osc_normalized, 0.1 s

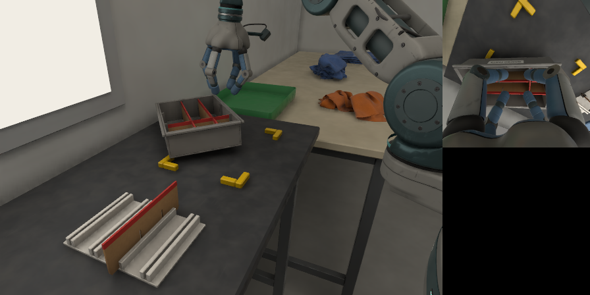R 677 -228 156, 9 5 -99, 0 100 5, 51, tips 0 -35 158, 35 0 157, 0 35 158, -35 0 158. Camera 260 426 357, 49 -75 -44, -84 -54 -1

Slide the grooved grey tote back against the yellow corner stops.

[0.019, -0.001, -0.017, 0.007, 0.013, 0.013, 0.37, 0.000, 0.000, 0.000, 0.000, 0.000, 0.000, 0.000, 0.000, 0.000, 0.000, 0.000, 0.000]
